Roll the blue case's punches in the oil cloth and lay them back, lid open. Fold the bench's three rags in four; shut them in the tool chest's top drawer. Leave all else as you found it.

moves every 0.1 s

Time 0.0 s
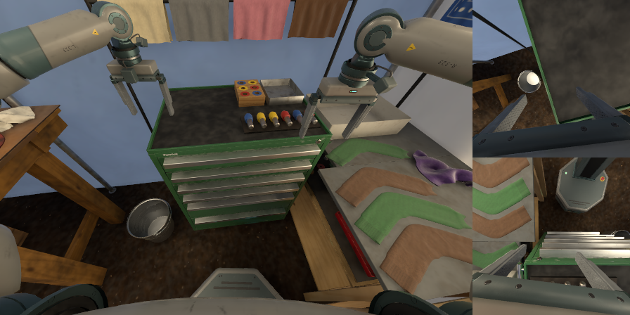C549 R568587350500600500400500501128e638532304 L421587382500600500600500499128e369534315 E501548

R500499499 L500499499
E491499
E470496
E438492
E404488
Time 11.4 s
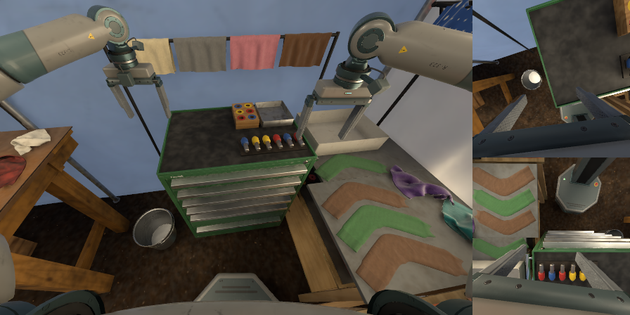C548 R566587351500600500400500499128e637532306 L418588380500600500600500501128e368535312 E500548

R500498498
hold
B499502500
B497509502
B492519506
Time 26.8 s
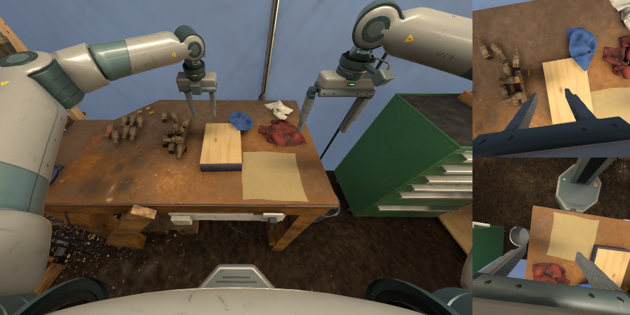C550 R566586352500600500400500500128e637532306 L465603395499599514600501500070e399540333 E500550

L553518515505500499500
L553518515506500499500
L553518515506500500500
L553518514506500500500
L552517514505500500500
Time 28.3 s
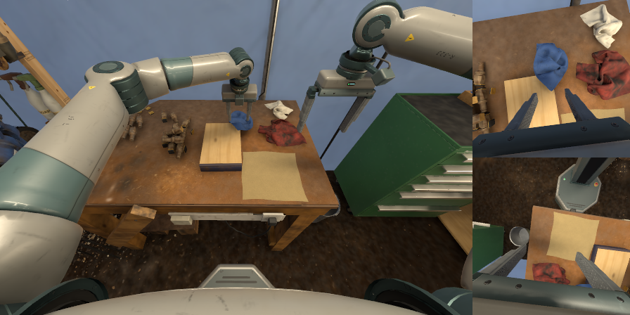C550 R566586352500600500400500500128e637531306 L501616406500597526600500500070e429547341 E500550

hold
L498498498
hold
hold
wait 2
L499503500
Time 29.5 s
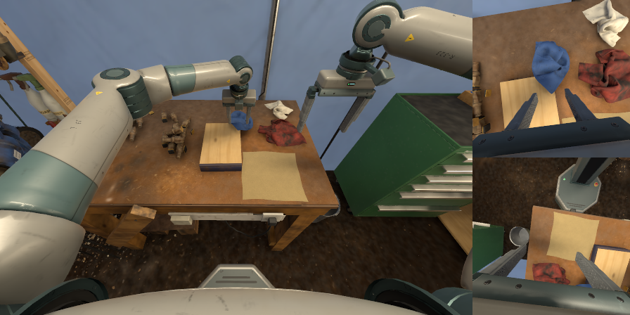C550 R566586352500600500400500500128e636531306 L500623408500597526600500500070e430550341 E500550

L498529509500501500500
L498528509
L498525507
L498520505
L498512503
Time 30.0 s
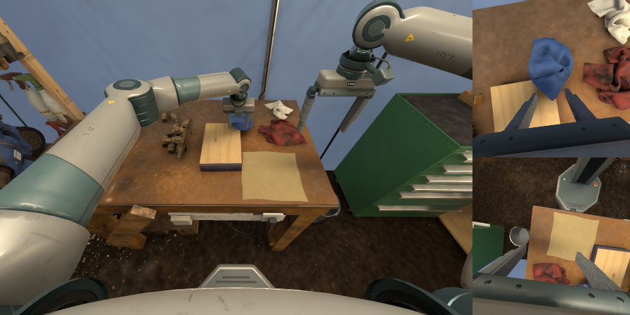C550 R566586351500600500400500500128e636531306 L500633411500597525600500499070e433557341 E500550

hold
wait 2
L499499499
hold
L499499499500500500460
L499499499500500500460
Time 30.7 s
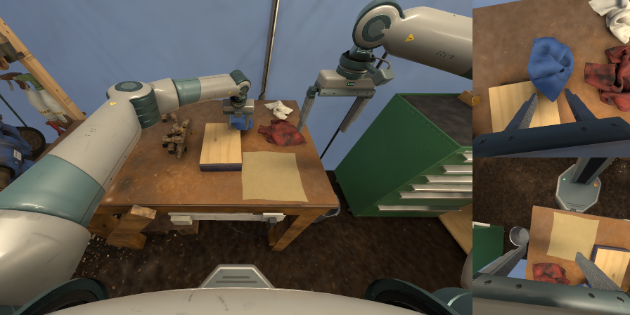C550 R566586351500600500400500500128e637531306 L500634411500597526600500499066e434558341 E500550

L499499499500500500460
L499499499500500500465
hold
hold
hold
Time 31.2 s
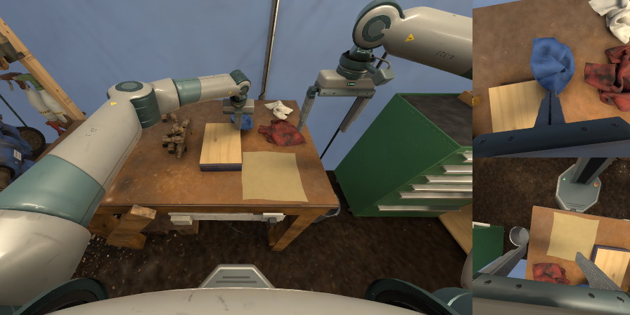C550 R566586352500600500400500500128e637531306 L500634412500597525600500499002e434558341 E500550

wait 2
L499490498
L499479498
L499463499
L499451499
L500443499
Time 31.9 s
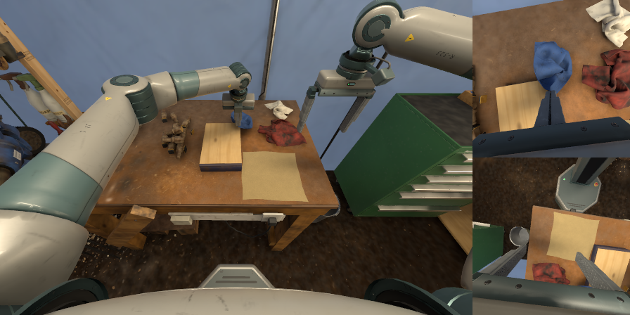C550 R566586351500600500400500500128e637531306 L500626412500597526600500499002e433553341 E500550

L500439498
L501438498
L500438498
L499439497501499500500
L496439495502499500500
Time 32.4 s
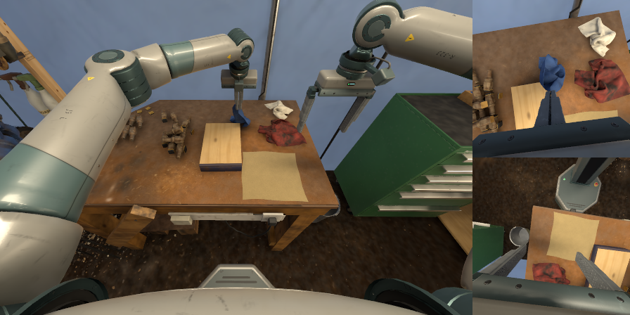C550 R566586351500600500400500500128e637531306 L500603411500597526600500500002e433540341 E500550

L491441491504500500500
L486443486506500499500
L482445482508500499500
L478446479510500500500
L477447477511500500500
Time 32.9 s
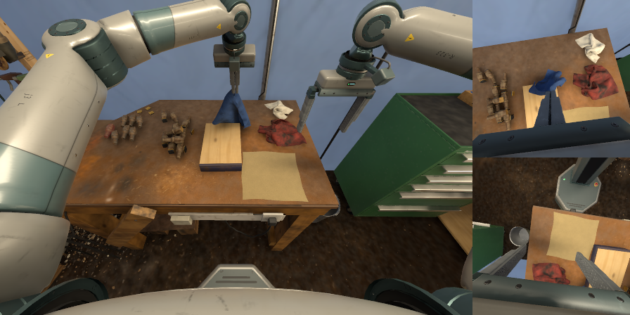C550 R566586351500600500400500500128e637531306 L496582407500594534600500500002e424528338 E500550

L477447476511500500500
L477448476510500500500
L475449476510500500500
L470455474508500500500
L465463473507500500500
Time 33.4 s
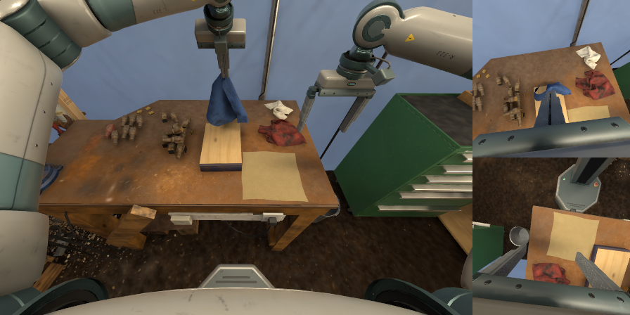C550 R566586352500600500400500500128e637531306 L487562398500588547600500500002e410517332 E500550

L459472470
L454480469
L450486468
L448488467
L448488467
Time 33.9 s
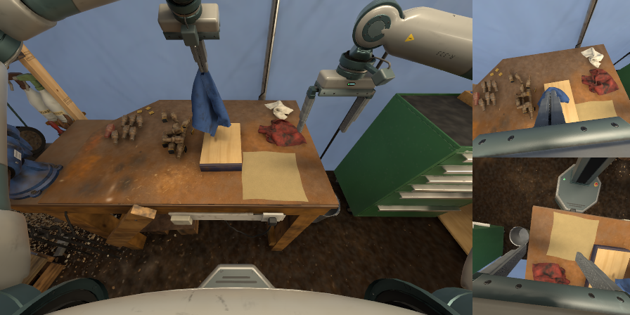C550 R566586352500600500400500500128e637532306 L471554387501586551600500500002e392513323 E500550

L448489466
L448489467
L449489467
L449489467
L450489468e458503466
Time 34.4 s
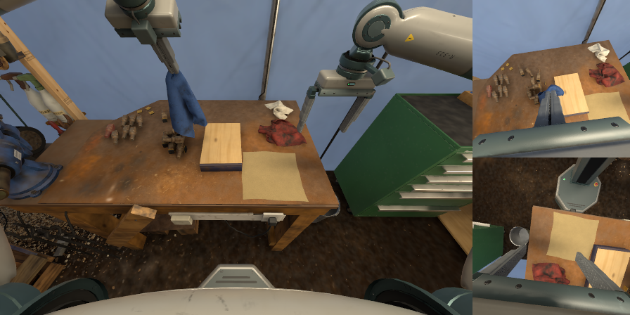C550 R566586352500600500400500500128e637532306 L453550376501586551600499500002e374514312 E500550

L456491471
L465492477
L478495484
hold
hold
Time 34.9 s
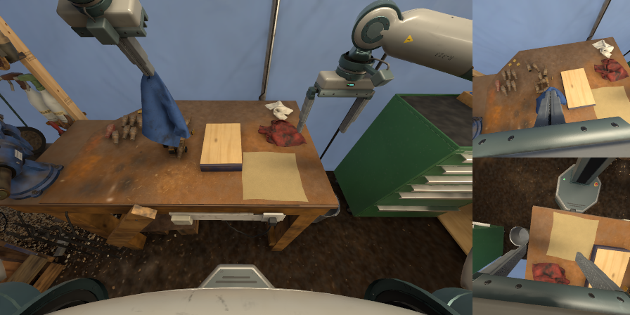C550 R566587352500600500400500500128e637532306 L439548367501586550600499500002e364516302 E500550

hold
hold
hold
hold
hold
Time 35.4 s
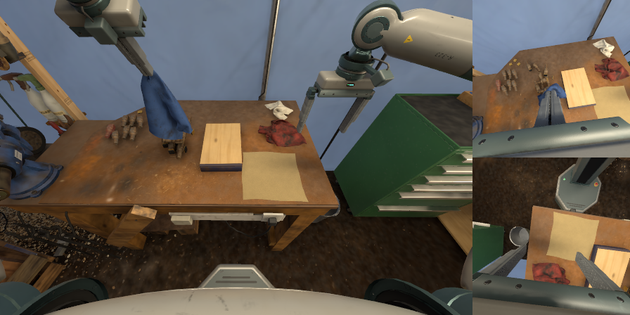C550 R566587352500600500400500500128e637532306 L438548367500587550600500500002e363516302 E500550

hold
hold
hold
hold
hold
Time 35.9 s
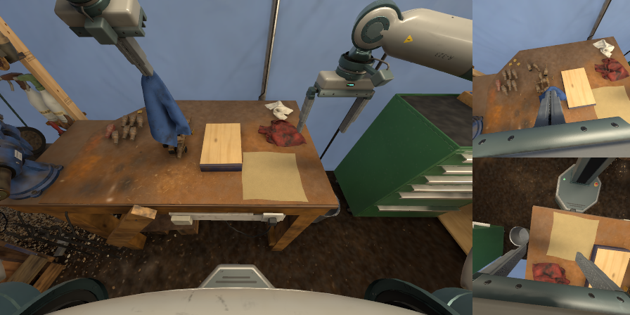C550 R566587352500600500400500500128e637532306 L438548367500587550600500500002e363516302 E500550

hold
hold
hold
hold
hold
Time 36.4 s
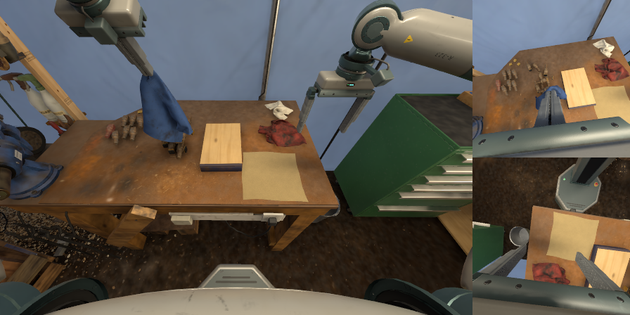C550 R566587352500600500400500500128e637532306 L438548367500587550600500500002e363516302 E500550

hold
hold
hold
hold
hold
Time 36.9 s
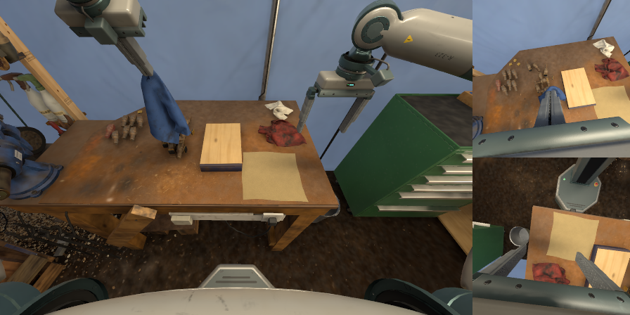C550 R566587352500600500400500500128e637532306 L438548367500587550600500500002e363516302 E500550

hold
hold
hold
hold
hold
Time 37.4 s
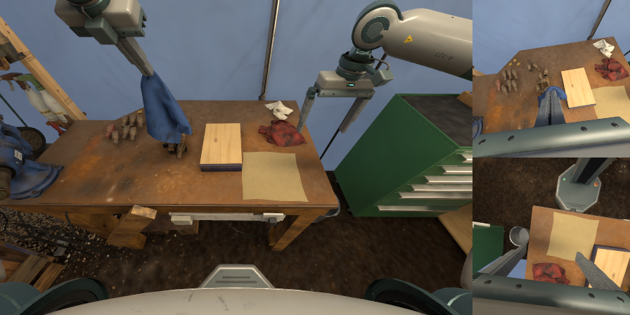C550 R566587352500600500400500500128e637532306 L438548367500587550600500500002e363516302 E500550

hold
hold
hold
hold
hold
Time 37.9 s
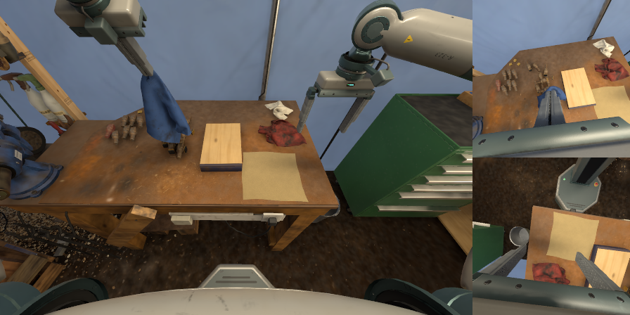C550 R566587352500600500400500500128e637532306 L438548367500587550600500500002e363516302 E500550

hold
hold
hold
hold
hold
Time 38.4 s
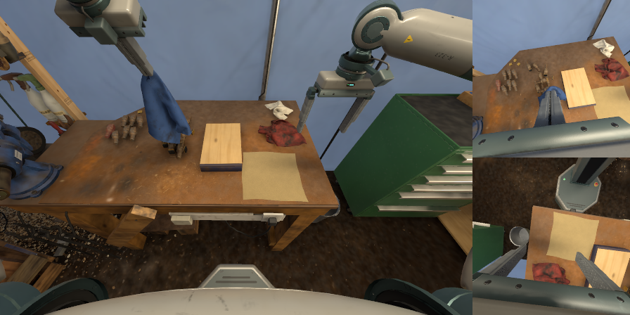C550 R566587352500600500400500500128e637532306 L438548367500587550600500500002e363516302 E500550

hold
hold
hold
hold
hold
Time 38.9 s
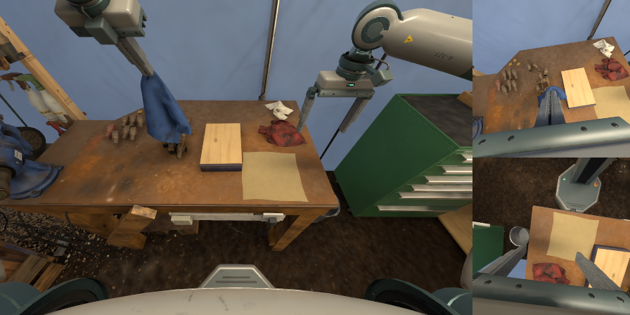C550 R566587352500600500400500500128e637532306 L438548367500587550600500500002e363516302 E500550

hold
hold
hold
hold
hold
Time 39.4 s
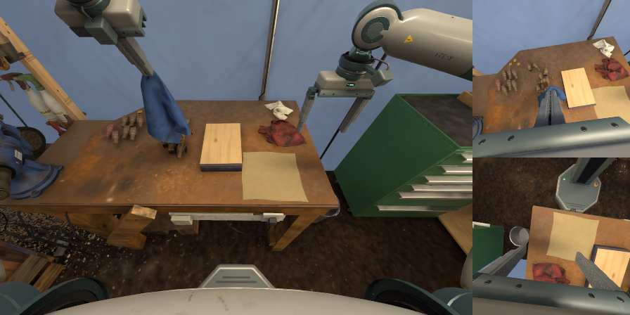C550 R566587352500600500400500500128e637532306 L438548367500587550600500500002e363516302 E500550

hold
hold
hold
hold
hold
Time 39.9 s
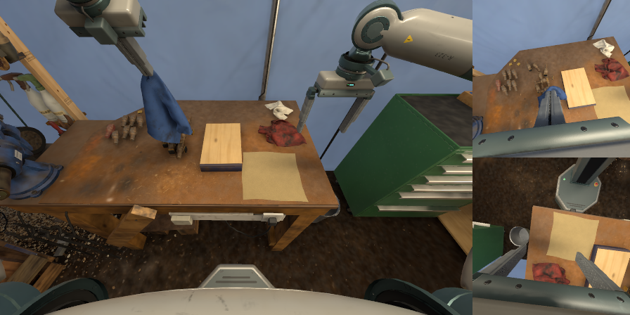C550 R566587352500600500400500500128e637532306 L438548367500587550600500500002e363516302 E500550

hold
hold
hold
hold
hold
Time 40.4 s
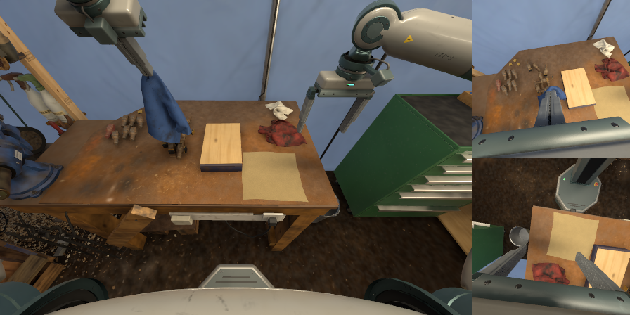C550 R566587352500600500400500500128e637532306 L438548367500587550600500500002e363516302 E500550

hold
hold
hold
hold
hold
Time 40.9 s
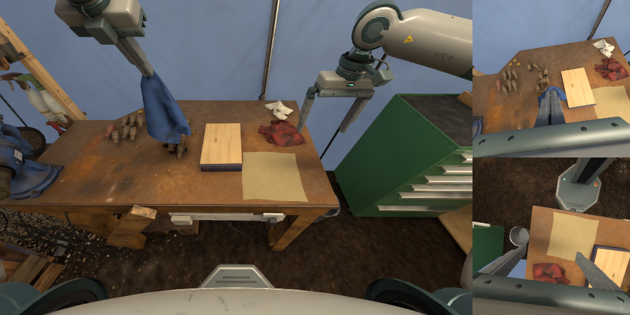C550 R566587352500600500400500500128e637532306 L438548367500587550600500500002e363516302 E500550

hold
hold
hold
hold
hold
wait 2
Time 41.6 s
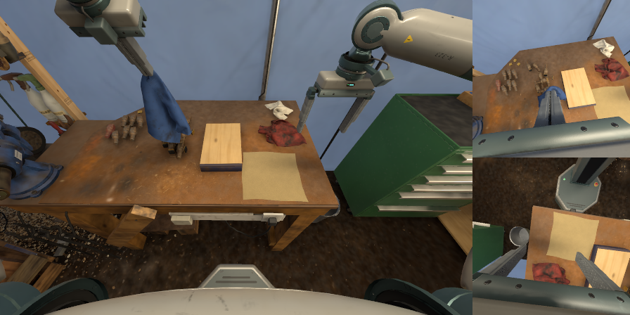C550 R566587352500600500400500500128e637532306 L438548367500587550600500500002e363516302 E500550

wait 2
L491500498
L482502497499500500500
L467505495498500500500
L456507494497500500500
L449508493497500500500
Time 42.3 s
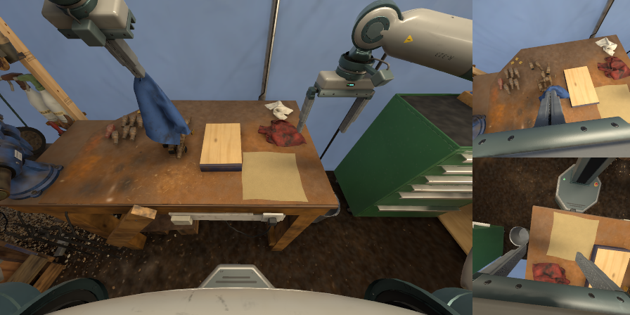C550 R566587352500600500400500500128e637532306 L432549366500587549600500500002e358519298 E500550

L446509493497500500500
L445508493497500500500e473517467
L445508493497499501500
L445508493497499501500
L445509492497500501500
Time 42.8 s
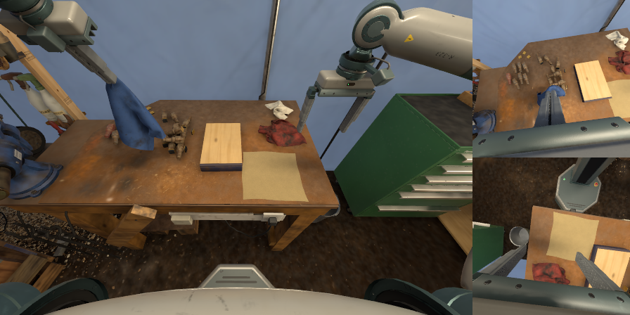C550 R566586352500600500400500500128e637532306 L410552364500589545600500500002e348525285 E500550

L445509492497500500500
L445509492497500500500
L445509493497500500500
L445509493497500501500
L445509493497500501500
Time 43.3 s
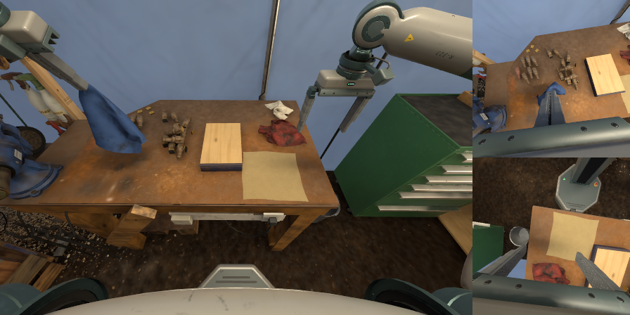C550 R566586352500600500400500500128e637532306 L391556362501591541600499500002e341532274 E500550

L445508493497500501500e489511476
L445508492497499501500e491508478
L445509492497499501500
L446509492497500501500
L449510493497500500500
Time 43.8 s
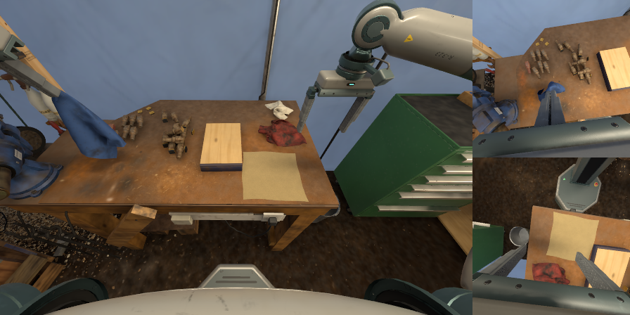C550 R566586352500600500400500500128e637532306 L367560359500593537600500500002e337537264 E500550

L458516493497500500500
L470523493
L487533493
L502541492
L513547492
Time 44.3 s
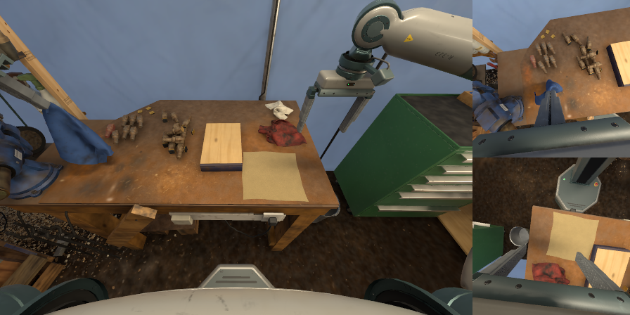C550 R566586352500600500400500500128e637532306 L356570357500594535600500500002e335541258 E500550

L518549492499500500500
L524548493498500500500
L528546493496500500500
L533544493494500500500
L536542493493500500500e504502517
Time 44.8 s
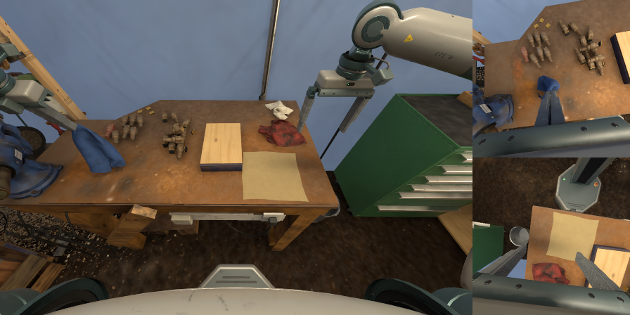C550 R566586352500600500400500500128e637532306 L365589355500595531600500500002e334545256 E500550

L538541493492500500500e505500521
L539540493492500500500
L540540493492500500500
L540540493492501499500
L540540493492501499500
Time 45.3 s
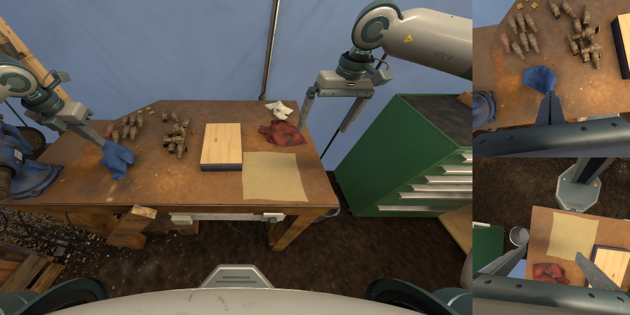C550 R566587352500600500400500500128e637532306 L379605352499598521600500500002e336546265 E500550

L539540493492501499500
L539539492492500500500
L540538492493500500500
L543536492494500500500
L544533492496500500500e514508534
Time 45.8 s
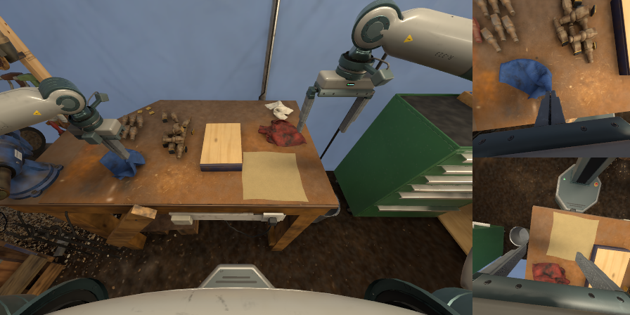C550 R566587352500600500400500500128e637532306 L394621350500599511600500500002e340549276 E500550

L546530492e516507533
L547529491e517508532
L549527491e518508533
Re500502501 L549527491e520511534
L549527491
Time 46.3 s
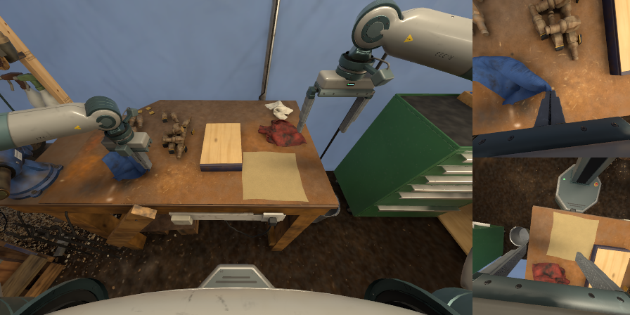C550 R566586352500600500400500500128e637532306 L410631348500600509600500500002e347552289 E500550

L548526491
L541523492
L533518493
L521511495
L512505497
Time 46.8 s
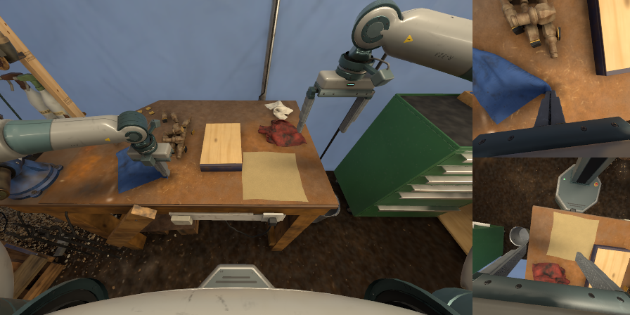C550 R566587352500600500400500500128e637532306 L427641345500600509600500500002e354557299 E500550

hold
hold
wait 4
L501499500
hold
hold
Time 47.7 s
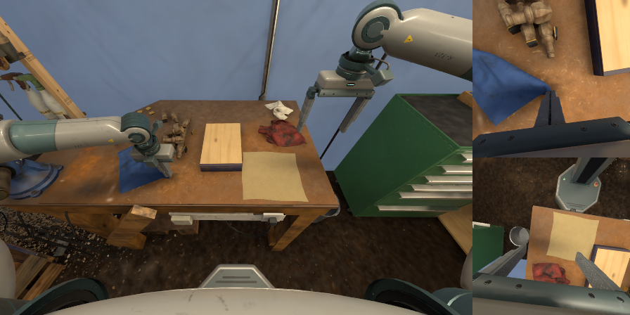C550 R566587352500600500400500500128e637532306 L428641345500600509600500500002e354558300 E500550

hold
hold
L500499499500500500528
hold
hold
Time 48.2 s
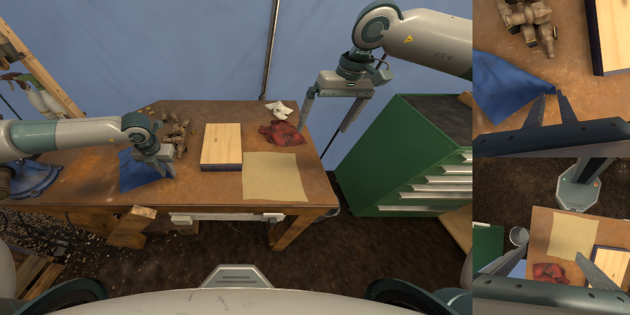C550 R566587352500600500400500500128e637532306 L429641345500600509600500500030e355558300 E500550

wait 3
L502491498
L504483496
L509472495501500500500
L514466494502500500500
L526469494506500500500
